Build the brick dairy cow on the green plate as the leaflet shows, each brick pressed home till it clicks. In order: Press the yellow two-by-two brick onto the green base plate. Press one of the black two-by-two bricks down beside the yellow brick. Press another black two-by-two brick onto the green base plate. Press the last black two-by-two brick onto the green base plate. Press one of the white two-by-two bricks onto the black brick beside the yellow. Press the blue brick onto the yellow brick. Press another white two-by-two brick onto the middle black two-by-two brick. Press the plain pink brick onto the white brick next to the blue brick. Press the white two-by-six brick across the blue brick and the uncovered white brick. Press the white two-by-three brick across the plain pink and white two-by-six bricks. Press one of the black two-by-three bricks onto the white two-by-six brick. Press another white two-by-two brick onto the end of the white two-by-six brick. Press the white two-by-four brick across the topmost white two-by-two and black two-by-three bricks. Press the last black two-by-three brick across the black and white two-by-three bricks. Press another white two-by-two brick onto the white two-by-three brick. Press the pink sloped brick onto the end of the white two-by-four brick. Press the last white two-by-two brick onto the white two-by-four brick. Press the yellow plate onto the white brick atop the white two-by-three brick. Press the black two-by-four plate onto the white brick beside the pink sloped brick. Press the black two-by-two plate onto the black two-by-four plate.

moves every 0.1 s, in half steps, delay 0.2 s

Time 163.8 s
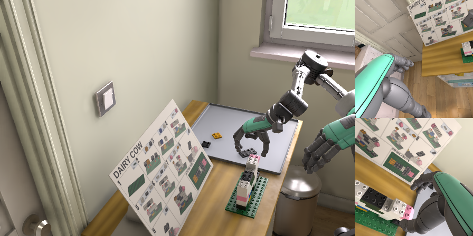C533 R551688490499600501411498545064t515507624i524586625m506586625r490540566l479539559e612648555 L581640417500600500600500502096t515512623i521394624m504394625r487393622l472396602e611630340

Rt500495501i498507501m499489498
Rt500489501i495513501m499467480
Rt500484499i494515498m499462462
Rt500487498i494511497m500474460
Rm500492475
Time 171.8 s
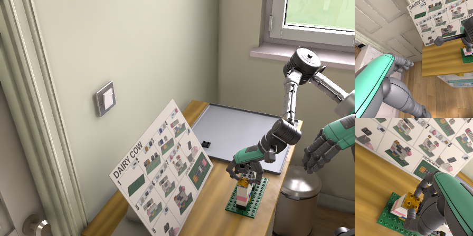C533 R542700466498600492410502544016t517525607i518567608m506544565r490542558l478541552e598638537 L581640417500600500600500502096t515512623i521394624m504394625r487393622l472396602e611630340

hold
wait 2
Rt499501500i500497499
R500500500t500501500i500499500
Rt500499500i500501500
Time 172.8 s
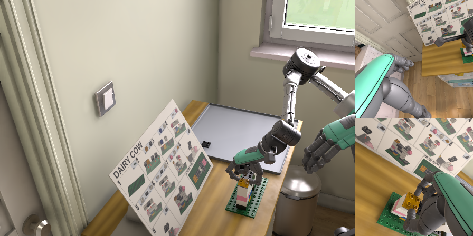C533 R542701466499600492410502544018t517523607i517569608m506544565r490542558l478541552e598638537 L581640417500600500600500502096t515512623i521394624m504394625r487393622l472396602e611630340

Rm500500506r500499504l500500503
Rm500500506l500499503
Rm500500505r500500502
R500496500502500500500r500500502l500500502
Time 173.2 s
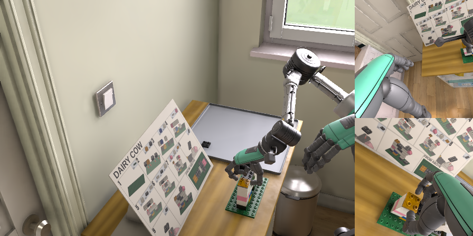C533 R542701466499600492410502544023t517520607i517573608m506544569r490541561l478541555e598638537 L581640417500600500600500502096t515512623i521394624m504394625r487393622l472396602e611630340

R500490500m500500502l501500502
R500484500506500499500t500500499r500500502
R500480500513500497500m500500501r500500502l501500501
R498482500515500495500r500500502l500500501
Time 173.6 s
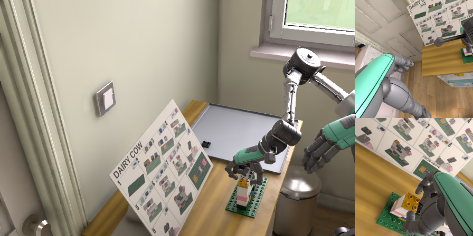C533 R542700466498600493410502544023t517520607i516573608m506544573r490541563l478540557e598638537 L581640417500600500600500502096t515512623i521394624m504394625r487393622l472396602e611630340

hold
Rr500500501l500499501
hold
hold
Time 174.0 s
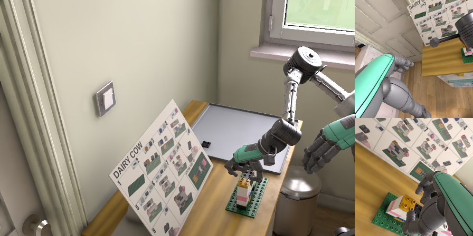C533 R542698466501600501410500545023t517520606i516573608m506543574r490541565l478540558e597635533 L581640417500600500600500502096t515512623i521394624m504394625r487393622l472396602e611630340

Rt500506501i501494500
R500502500t500511501i501488500
R500504500t501511500i502488500
Rt501508499i501494499
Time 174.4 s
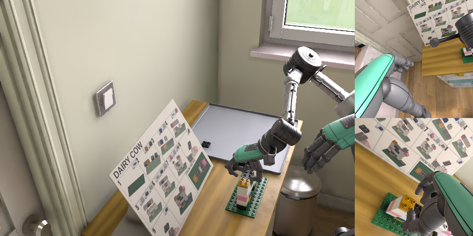C533 R542698466501600501410500545018t517523607i517569608m506543574r490541566l478539559e597635533 L581640417500600500600500502096t515512623i521394624m504394625r487393622l472396602e611630340

Ri500496499
R502500500t500501500i500499500
R502502500t499495499i500496499m500500499l501500500
R500504500t500498500i500499500m499500500
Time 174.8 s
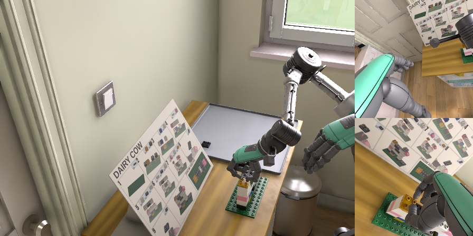C533 R542698466501600501410500544003t518534606i518560608m506543574r490541566l478539559e597635533 L581640417500600500600500502096t515512623i521394624m504394625r487393622l472396602e611630340

R500512500
R500520500t500504499i500499499m500500499e492512500
R500524500t500501500i500501500m500500501
R500526500i500500501m500500501
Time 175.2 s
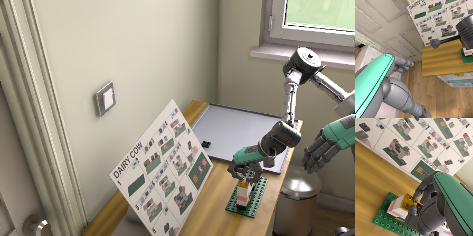C533 R542700466500600501410500545004t518532606i518558607m506543574r490541566l479539559e597635533 L581640417500600500600500502096t515512623i521394624m504394625r487393622l472396602e611630340

R502524500t500501501i500498500m500500499r500500499l500500499
R501522502t501503500i501496499m500500497r500500497l500500497
R500510502t501503500i501495499m500500497l501500497
R500496502m500500497r500500497
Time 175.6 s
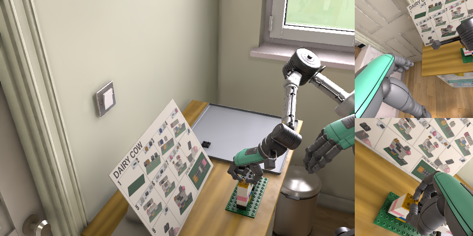C533 R542701466499600501410499544000t517535603i519558605m506543573r490541565l479539559e596637533 L582640417500600500600500502096t515512623i521394624m504394625r487393622l472396602e611629340

R502484500t501502501i500498501m500500497r500500497l501501498
R502476500t500502501m500500497l500500498
R502480500t499498503i498505503m500501503r500501503l500500504
hold
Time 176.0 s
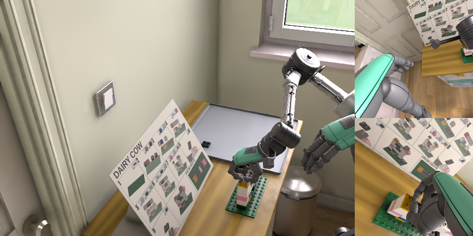C533 R542699466501600501410500544000t518538604i520553605m506543569r490541561l479540555e596636533 L581640417500600500600500502096t515512623i521394624m504394625r487393622l472396602e611630340

R500498500i499504502l500500504
Rm500500502r500500502
Rr500499501
Rt500499500i500501500m500500502r500499501
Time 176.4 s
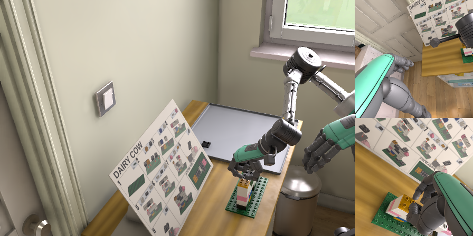C533 R542698466501600501410500545001t517536606i518558608m506544572r490541565l479539559e597635533 L581640417500600500600500502096t515512623i521394624m504394625r487393622l472396602e611630340

R503488507t500494500i499506500m500500501
R505476515500496500500t500489500i499511499
R508472535500486500500t499485501i498515499
R512478554500474500500t497487501i498513500
R512486562500466500500t499492500i499508500
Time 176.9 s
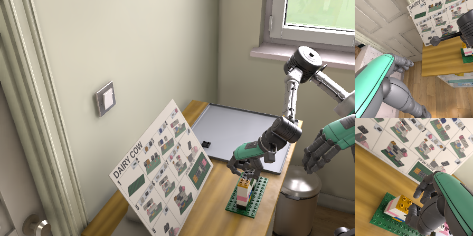C533 R542695468501600501410500544010t517529607i518565608m506544574r490540566l479539560e598635535 L581640417500600500600500502096t515512623i521394624m504394625r487393622l472396602e611630340

R512494556500462500500t499496500
R510498545500460500500t501498500
R509500541502460500500t500499500
R507500541502460500500
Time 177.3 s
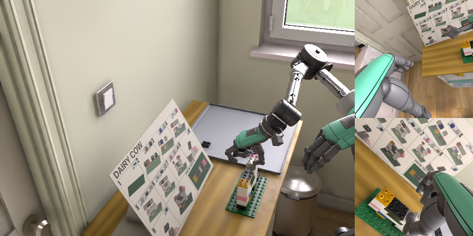C533 R545692479501600501403500523029t516517607i516578607m506544574r490540566l479539560e609640549 L581640417500600500600500502096t515512623i521394624m504394625r487393622l472396602e611630340

R509500541500460500500
R509500541500460500500
R509502539500460500500
R509502539500458500500
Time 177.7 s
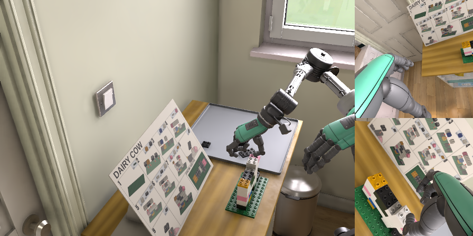C533 R546692487500600501400500495030t516516607i516578607m506544574r490540566l479539560e619648559 L581640417500600500600500502096t515512623i521394624m504394625r487393622l472396602e611630340

R509502539500458500500
R509500541500460500500
R507500541500460500500
R509500541502460500500
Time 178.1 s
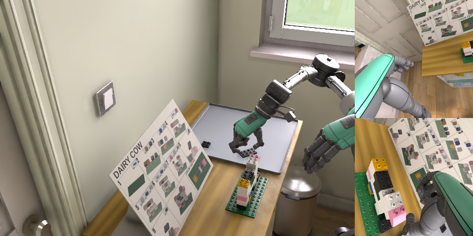C533 R548693494500600501406500467030t516516607i516578607m506544574r490540566l479539560e628657565 L581640417500600500600500502096t515512623i521394624m504394625r487393622l472396602e611630340

R509500539502458500500
R509500539500458500500
R507500539500460500500
R509502539500460500500
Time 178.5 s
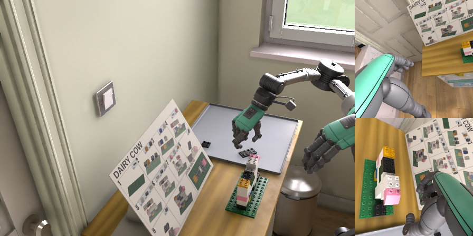C533 R550693502499600501419500441030t516516607i516578607m506544574r490540566l479539560e634663568 L581640417500600500600500502096t515512623i521394624m504394625r487393622l472396602e611630340

R509502539500460500500
R509502539502458500500
R507502539502458500500
R507504539500460500500
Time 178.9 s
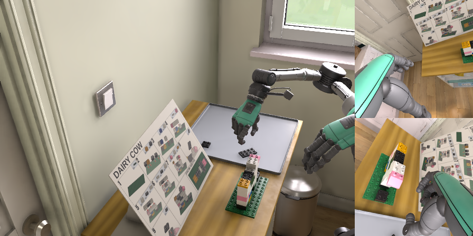C533 R552693510499600500439500421030t516516607i516578607m506544574r490540566l479539560e637666568 L581640417500600500600500502096t515512623i521394624m504394625r487393622l472396602e611630340

R508508537500460498500
R508512537502458499500
R508514535502458500500
R508518535500460500500
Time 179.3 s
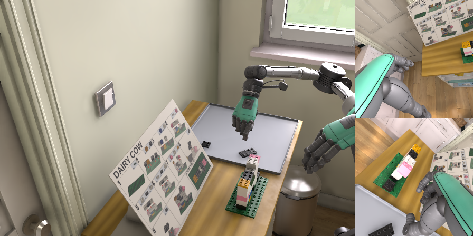C533 R554694518499600500463500407030t516516607i516578607m506544574r490540566l479539560e636666568 L581640417500600500600500502096t515512623i521394624m504394625r487393622l472396602e611630340

R507522532500460500500
R506526528502460500500e478496497
R505530524502460500500e476498497
R504534519500460500500e475498494
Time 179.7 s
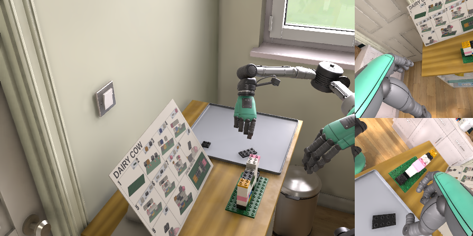C533 R555698525499600500492500400030t516516607i516578607m506544574r490540566l479539560e634664568 L581640417500600500600500502096t515512623i521394624m504394625r487393622l472396602e611630340

R504536517500460500500
R505548515502460500500
R503560513502462500500
R502560509500472498500
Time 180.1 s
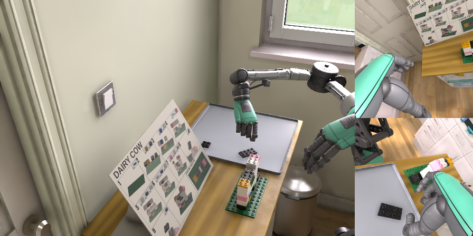C533 R556704530499600500520500402030t516516607i516578607m506544574r490540566l479539560e629664567 L581640417500600500600500502096t515512623i521394624m504394625r487393622l472396602e611630340

R499550506500484500500
R500532502
hold
hold
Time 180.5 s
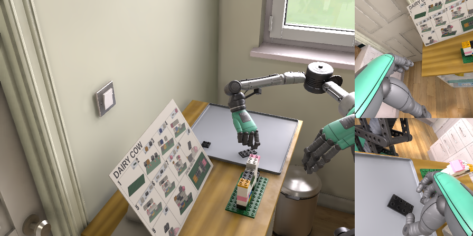C533 R557716532500600500539500408030t516516607i516578607m506544574r490540566l479539560e625664565 L581640417500600500600500502096t515512623i521394624m504394625r487393622l472396602e611630340

hold
R500528500500500498500i500499500
R500552500t501504499i501495500
R500554500500500498500
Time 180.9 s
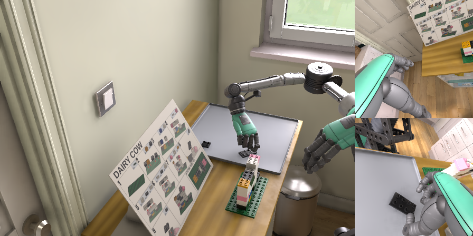C533 R557718532499600500540500408030t516516607i516578607m506544574r490540566l479539560e625664565 L581640417500600500600500502096t515512623i521394624m504394625r487393622l472396602e611630340

R500532500t501504499i501495500e494498499
R502514500t500504500i500495500e498494500
R502502500t500503500i500495500
Ri500495500
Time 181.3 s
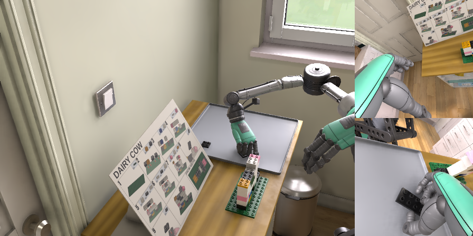C533 R557727532501600500540500408024t517520606i517573607m506544574r490540566l479539560e624665565 L581640417500600500600500502096t515512623i521394624m504394625r487393622l472396602e611630340

Rt500502500i500496501
Rt501504500i501496501
Rt500500499i500499500
Rt500502499i500498499m500500498r500500498l500500498
R500500502m500500497r500500497l501500497
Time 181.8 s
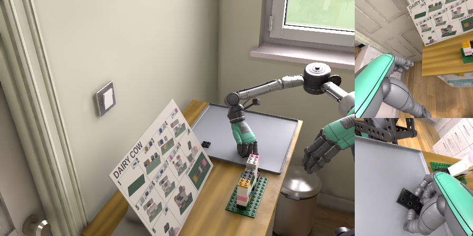C533 R557727532500600500540500408017t517524607i518566608m506544574r490540566l479539560e624664565 L581640417500600500600500502096t515512623i521394624m504394625r487393622l472396602e611629340

R500484500t500504499i500496499m500500497r500500497
R500464498500502500500m500500497r500500497l501501497
R499436494500510498500t500503499m500500497r500500497
R499418487502518499500i501495498m500500497r500500497l500500498
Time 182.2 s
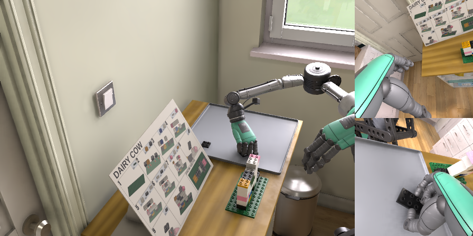C533 R557725532500600500540500408016t517525606i517567608m506544571r490540563l479539557e624664565 L581640417500600500600500502096t515512623i521394624m504394625r487393622l472396602e611629340

R497414477502526499500m500500497r500500497l500500498
R498420465500532498500
R495430452501536496500m500500497r500501498l500501498
R493440441501538496500
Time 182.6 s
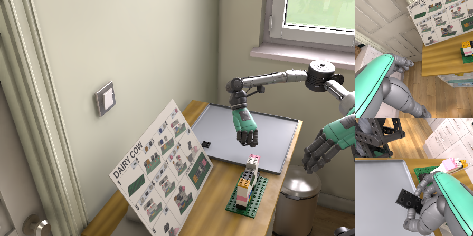C533 R556710529501600501526501404016t517525607i517567608m506544567r490540559l479540554e626662566 L581640417500600500600500502096t515512623i521394624m504394625r487393622l472396602e611629340

R492450430501538496500
R491460424499538498500r499502499
R492466420499538498500
R492470420499540498500
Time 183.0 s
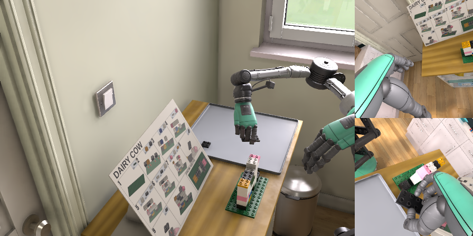C533 R555698516504600502500502400016t517525607i517567608m506544565r490541558l478541552e628660566 L581640417500600500600500502096t515512623i521394624m504394625r487393622l472396602e611629340

R490472420499540496500
R490476418499538496500
R491486416499532498500
R492496420498526500500e475480484
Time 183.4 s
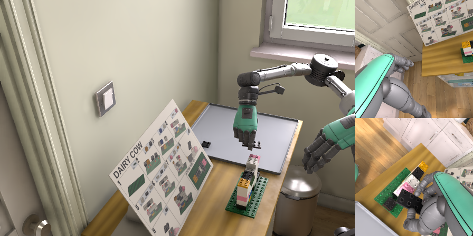C533 R553692500507600500473502404016t517525607i517567608m506544564r490543557l478541552e626655564 L581640417500600500600500502096t515512623i521394624m504394625r487393622l472396602e611629340

R494514445500516500500
R496526474
R499522496
R500508500
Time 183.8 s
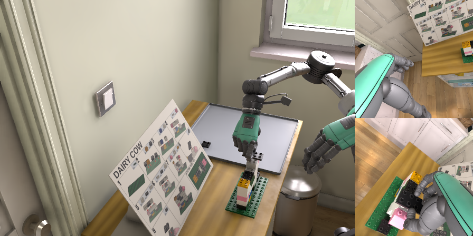C533 R551693486508600500459503409016t517525607i517567608m506544564r490543557l478541552e621651561 L581640417500600500600500502096t515512623i521394624m504394625r487393622l472396602e611630340

hold
hold
R502500500499504494500
R501502502499506487500
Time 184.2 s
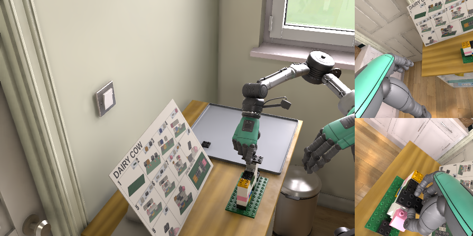C533 R551695486507600499459502409016t517525607i517567608m506544564r490543557l478541552e621651561 L581640417500600500600500502096t515512623i521394624m504394625r487393622l472396602e611629340

R501504502
R502506500
R502506500500500498500
R502508500
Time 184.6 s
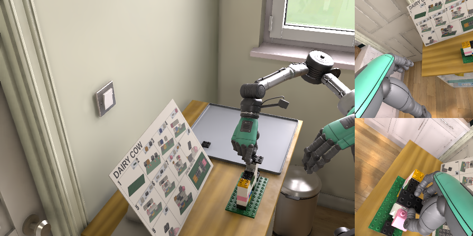C533 R551695486513599499456504410016t517525607i517567608m506544564r490543557l478541552e620651560 L581640417500600500600500502096t515512623i521394624m504394625r487393622l472396602e611630340

hold
R500502500
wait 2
R500498500
R500496500
hold
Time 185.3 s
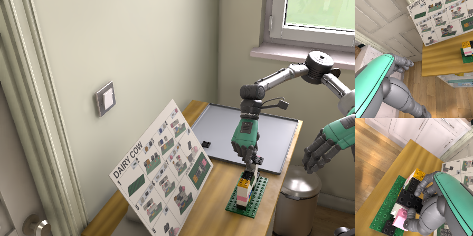C533 R552696486514599499456505410016t517525607i517567608m506544564r490543557l478541552e620651560 L581640417500600500600500502096t515512623i521394624m504394625r487393622l472396602e611630340

R500498502
R500502502
R500506500
hold
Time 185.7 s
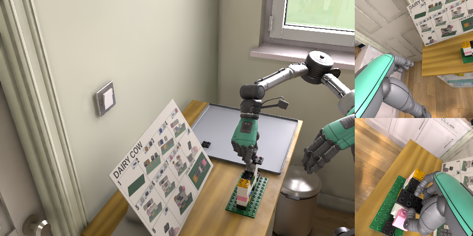C533 R552696486514599499456505410016t517525607i517567608m506544564r490543557l478541552e620651560 L581640417500600500600500502096t515512623i521394624m504394625r487393622l472396602e611630340

R500502500
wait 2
Rt499501499i500497499
R500500500t499500500i500499500
R500494500500500502500t500499500i500501500
R500488500501500504500t500498500i500502500
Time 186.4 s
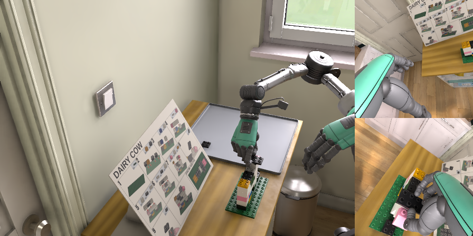C533 R552696486514599499456505410016t517525607i517567608m506544564r490543557l478541552e620651560 L581640417500600500600500502096t515512623i521394624m504394625r487393622l472396602e611630340

R500482500503500515500t500497500i500503500
R499480498505500524500t499496500i499505500m500500504r500500502l500499502
R500486498502500519500m500500506r500500504l500499504
R500494498t500499500m500500506r500498505l500499503
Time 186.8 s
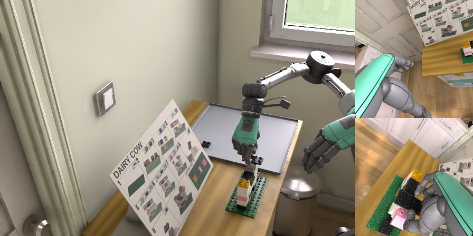C533 R551694486507600500456503410020t517522607i517570608m506544565r490543557l478541552e621651561 L581640417500600500600500502096t515512623i521394624m504394625r487393622l472396602e611630340

Rm500500505r500500504
Rm500500504r500500502l501500502
Rr500500502
hold
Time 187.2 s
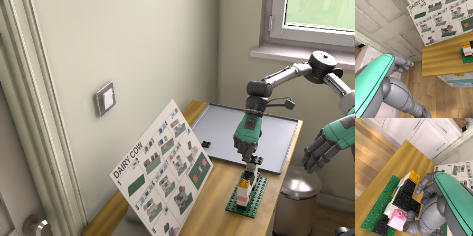C533 R551693486501600500456501410023t517520607i516573608m506544572r490542563l478540556e623651562 L581640417500600500600500502096t515512623i521394624m504394625r487393622l472396602e611630340

Rt501506500i501494500r500498503l500499503
R500502500t501512500i502489500
R500504500i501488500
R500504500t500507500i500495500
Rt500504500i500497500
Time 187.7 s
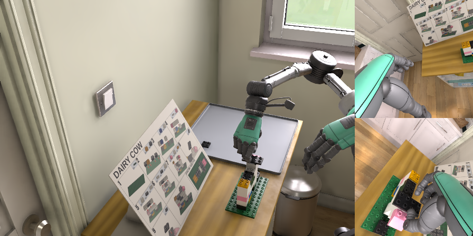C533 R551693486501600500456501410015t517526607i517567608m506544574r490540566l478539560e623651562 L581640417500600500600500502096t515512623i521394624m504394625r487393622l472396602e611630340

Rt499494499i500497499r500500499l501500499
R502502500t500495500i500498500r500501500l501500500
Rt500501500
R500508500t500503500
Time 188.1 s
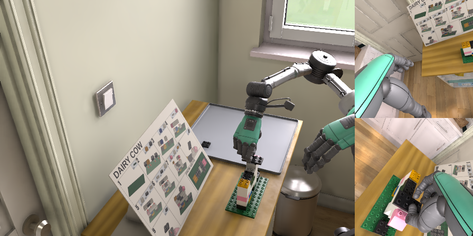C533 R551694486501600500456501410005t517532607i518561608m506544574r490540566l478539560e623651562 L581640417500600500600500502096t515512623i521394624m504394625r487393622l472396602e611630340

R500516500t500505500
R500524500t500501499i500497499r500500499l500500499
R502528500t501503498i501495498m500500497r500500497l500500498
R500530500t501504499i501494498l501500497
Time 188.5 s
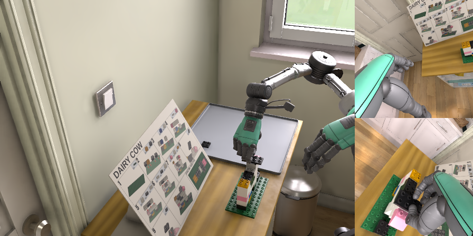C533 R551695486501600500456500410004t517533606i518560608m506544574r490541566l479539560e623652562 L581640417500600500600500502096t515512623i521394624m504394625r487393622l472396602e611629340

Rt501503500m500500497r500500497
R500516502i500498500m500500497r500500497l501501497
R501502504i500500501m500500497r500500497
R501490504t501499503i500501502m500500497r500500497l500500498
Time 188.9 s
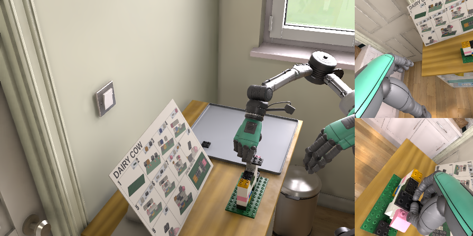C533 R551696486500600500456500410000t517537602i519555604m506544571r490540563l479539557e623652562 L582640417500600500600500502096t515512623i521394624m504394625r487393622l472396602e611629340

R501480502500500500500i499502502m500500497r500501497l500500498
R502476500t500498502i499502502r500501498l500501499
Rt499497502i499504502m500500507r500500507l500500506
Rl500499506
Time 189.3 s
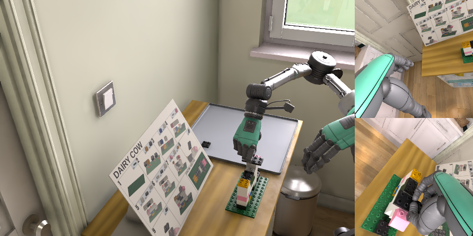C533 R551695486501600500456501410000t518537605i519556606m507544567r490541559l479539554e623652562 L581640417500600500600500502096t515512623i521394624m504394625r487393622l472396602e611630340

hold
hold
hold
R497488505t500498500i500503500
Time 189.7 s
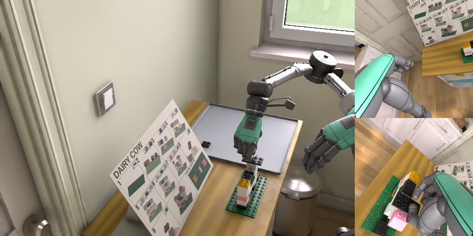C533 R551693486501600500456501410002t517534607i518560608m507544573r490540566l479539559e623651562 L581640417500600500600500502096t515512623i521394624m504394625r487393622l472396602e611629340

R492478517t500492500i499508500
R480486543t499488501i498513500
R472506569500498500500t497485501i498515500
R467524589
